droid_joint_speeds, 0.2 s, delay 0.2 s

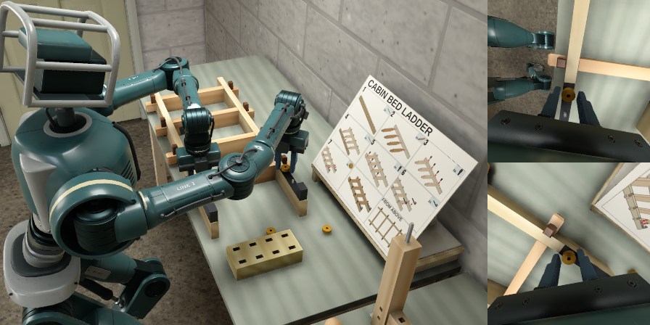R joints 88 -6 -78 41 79 -96 -2, 576 26 80, 0 0 -100, 74 -67 0, 32. L joints 91 22 -86 120 93 -94 2, 324 29 81, 0 1 -100, 100 -10 0, 32. Torso joints 269. Base. Camera 66 -1011 964, 28 75 -60, 94 -35 0

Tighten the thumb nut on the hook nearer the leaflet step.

[-0.02, 0.00, 0.01, 0.00, -0.03, 0.01, -2.07, 0.71, 0.01, 0.01, -0.03, -0.01, 0.00, 0.03, 2.00, 0.71, 0.006, 0.000, 0.000, 0.00]
